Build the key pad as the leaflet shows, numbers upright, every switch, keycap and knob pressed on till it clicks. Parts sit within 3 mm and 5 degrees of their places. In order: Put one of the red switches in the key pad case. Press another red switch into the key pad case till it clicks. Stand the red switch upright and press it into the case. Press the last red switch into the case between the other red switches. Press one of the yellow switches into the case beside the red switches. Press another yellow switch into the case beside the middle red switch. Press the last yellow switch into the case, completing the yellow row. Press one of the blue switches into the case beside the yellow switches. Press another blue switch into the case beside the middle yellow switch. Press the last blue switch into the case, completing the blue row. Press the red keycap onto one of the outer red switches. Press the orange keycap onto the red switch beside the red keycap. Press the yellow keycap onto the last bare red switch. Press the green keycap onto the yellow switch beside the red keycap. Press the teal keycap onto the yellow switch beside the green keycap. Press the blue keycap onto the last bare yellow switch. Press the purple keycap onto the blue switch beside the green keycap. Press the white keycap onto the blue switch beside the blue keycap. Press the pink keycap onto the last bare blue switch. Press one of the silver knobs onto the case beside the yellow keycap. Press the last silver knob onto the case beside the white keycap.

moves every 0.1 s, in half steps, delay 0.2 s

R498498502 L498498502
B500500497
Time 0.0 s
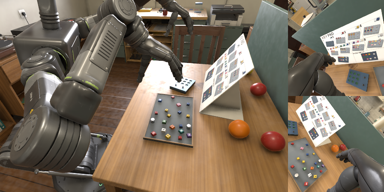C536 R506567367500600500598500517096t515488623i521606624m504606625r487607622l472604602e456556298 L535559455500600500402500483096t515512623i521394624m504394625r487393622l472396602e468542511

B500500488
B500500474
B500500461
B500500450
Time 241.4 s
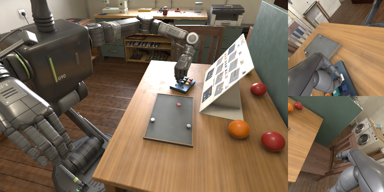C536 R446566308500600500587500451096t515488623i521606624m504606625r487607622l472604602e363556286 L542627463500600500557500582000t516463623i516446624m507456569r490459561l478460555e493562517

L494468476500508500500t500509501i499489501m500499503r500499504e509488489
L492464446500516500500m500500502r500500502l500500502e522484472
L486474415500526500500m500500502r500500502e537486451
L484486387500534500500m500500502r500501501
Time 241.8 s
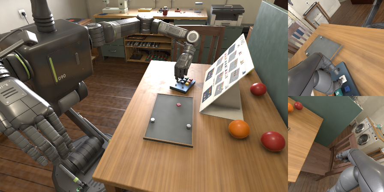C536 R446566308500600500587500451096t515488623i521606624m504606625r487607622l472604602e363556286 L541623461500600500560500580010t515471624i516436625m506456571r490459564l478460557e495561515

L483494375500538500500m500500502l501500501
L481498369500540500500
L481504369500540500500e550498388
L481510379500536500500l500501501
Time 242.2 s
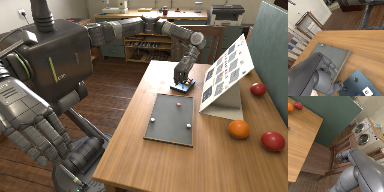C536 R446567308500600500587500451096t515488623i521606624m504606625r487607622l472604602e363556286 L539620439500600500576500565013t515473624i515434625m506456574r490460566l478460559e505560500

L485518397500532498500
L487528427500524500500
L493534460498516500500
L497530488498508500500
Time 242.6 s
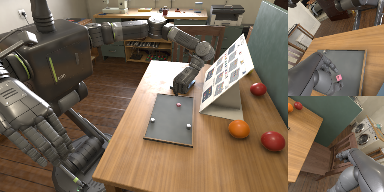C536 R446567307500600500587500451096t515488623i521606624m504606625r487607622l472604602e363556286 L536623417500600500589500546013t515473624i515434625m506456574r490460566l478461560e511562480

hold
hold
hold
hold
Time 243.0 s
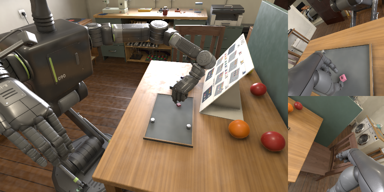C536 R446567308500600500587500451096t515488623i521606624m504606625r487607622l472604602e363556286 L535628414500600500591501541013t515473624i515434625m506456574r490460566l478461560e512564478

hold
hold
L500498502
hold
hold
L498498502
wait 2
L498506502
L498514502
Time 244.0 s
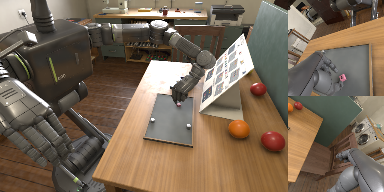C536 R445567307500600500587500451096t515488623i521606624m504606625r487607622l472604602e363556286 L535628414500600500591500541013t515473624i515434625m506456574r490460566l478461560e512564478

L498522502
L498522502t500497500i500503500
L498516502t500495500i500505500
Lt500495500i500505500
